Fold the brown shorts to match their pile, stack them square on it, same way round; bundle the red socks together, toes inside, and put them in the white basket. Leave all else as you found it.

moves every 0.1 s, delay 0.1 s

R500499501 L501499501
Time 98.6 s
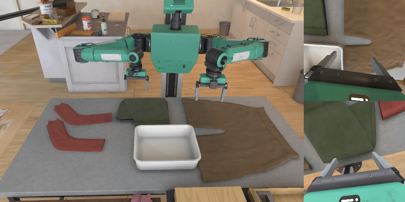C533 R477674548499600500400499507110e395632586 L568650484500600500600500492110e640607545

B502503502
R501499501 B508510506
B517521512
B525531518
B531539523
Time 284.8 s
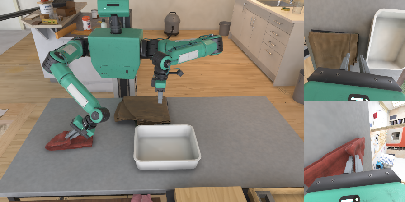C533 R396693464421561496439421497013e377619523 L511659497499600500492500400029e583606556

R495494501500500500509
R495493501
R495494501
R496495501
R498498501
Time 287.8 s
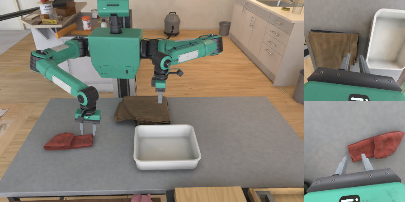C533 R423688465488599499401488495045e360618525 L511659497499600500492500400029e583606556

R504500501500500495500
R502500501
hold
hold
hold
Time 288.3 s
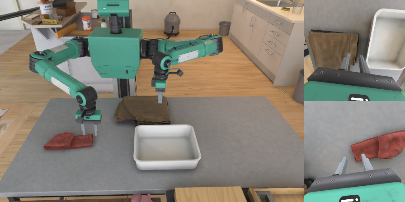C533 R425688465493600499400493495045e358620525 L511659497499600500492500400029e583606556

R498501501500499500500
R498504502
R497507503500498500500
R496509503500497500497
R496510503500497500500
R496510504500497500500
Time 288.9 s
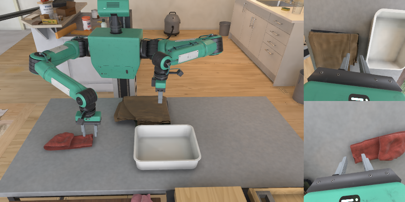C533 R424691466493600499401493492042e357621525 L511659497499600500492500400029e583606556

R497510504500497500500
R497510504500497500500
R497510503500498500500
R496509503500498500500
R497507503500498500500
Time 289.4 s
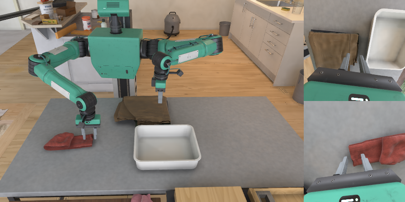C533 R422697467493600499401493487042e355624525 L511659497499600500492500400029e583606556

R498505503500498500500
hold
hold
R499499501
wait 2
R499500501
R499502501
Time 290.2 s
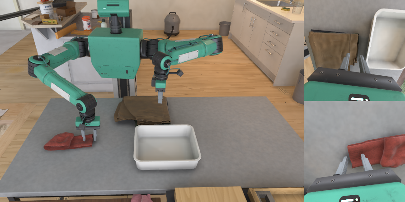C533 R422700468493600499401493485042e355625525 L511659497499600500492500400029e583606556

R499503501
R499503501
R499502501
R499502501
R499503501
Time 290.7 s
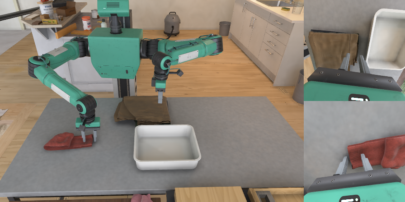C533 R422701468493600499401493485042e355626525 L511659497499600500492500400029e583606556

R499503501
hold
R499503501500500500497
R498503501
R497503501500500500495
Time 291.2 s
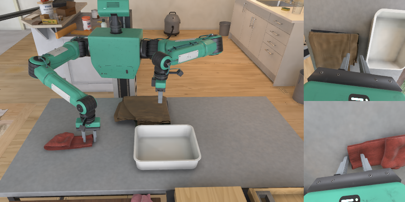C533 R422701468493600499401493485039e355626525 L511659497499600500492500400029e583606556

R496503501
R497502501500500501495
R496502500
R497503500500500501497
R496502501500500501500
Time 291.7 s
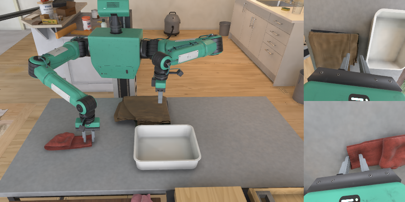C533 R421701467491600499402491485026e355626525 L511659497499600500492500400029e583606556

R496502501500500501495
R496502501500500501500
R497503501500500502497
R496503501500500502500
R496502501500500502496
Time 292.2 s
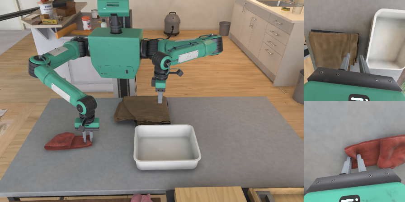C533 R419701467488599498402488485018e355626525 L511659497499600500492500400029e583606556

R496502501500500502500
R497502501499500503496
R497502501499500504500
R497502501499500504497
R496502501500500504500
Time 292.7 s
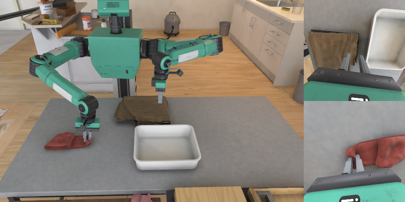C533 R418701467483598497403483485007e357625524 L511659497499600500492500400029e583606556

R496502501500500504497
R497502501500500503500
hold
R498502501
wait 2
R498503501
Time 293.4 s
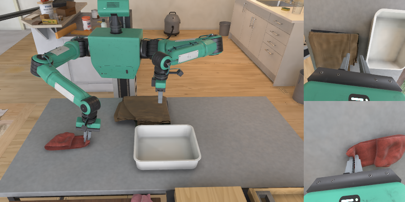C533 R418701467478598497404478485004e359624524 L511659497499600500492500400029e583606556

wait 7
R499499501500501499500
R498499501500501497500
R497498501500501496500
R498495501500501495500
R498492501500501495500
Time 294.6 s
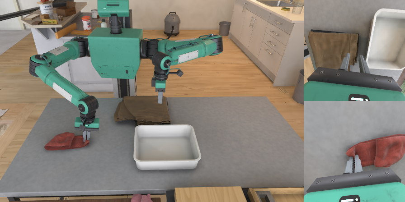C533 R417701467482598498403482486004e357624525 L510659497499600500492500400029e583606556

R497490501501501494500
R497489501501501493500
R496489500501501492500
R495489500501501492500
R494489500501501491500
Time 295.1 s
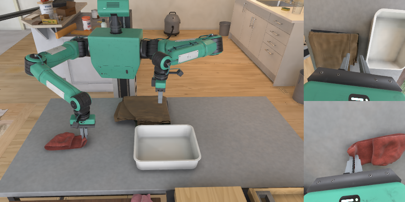C533 R416696467493600499401493487004e350624526 L511659497499600500492500400029e583606556

R494489501501502491500
R493489500501502492500
R493489500501501492500
R492490500501501491500
R491491500501502491500
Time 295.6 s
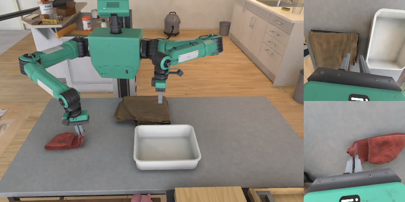C533 R413690466510600501401510490004e342625529 L511659497499600500492500400029e583606556

R490491500500502491500
R490492500500501492500
R490493500501501492500
R490494500501501491500
R488494500501502491500
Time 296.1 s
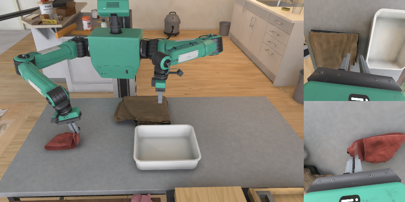C533 R408687466525597502403525493004e333627533 L511659497499600500492500400029e583606556

R488494500501501491500
R488495500500501492500
R489497500500501492500
R489498500500502492500
R488499500501502491500
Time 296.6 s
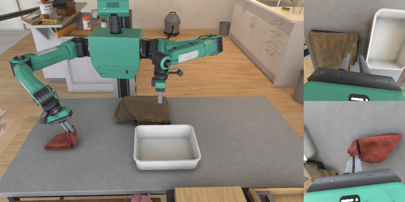C533 R402685465539592502408539495004e325631538 L510659497499600500492500400029e583606556

R488501500501501491500
R488502500500501491500
R488503501500501492500
R489502501500502492500e490509508
R490503500500502491500e491509508
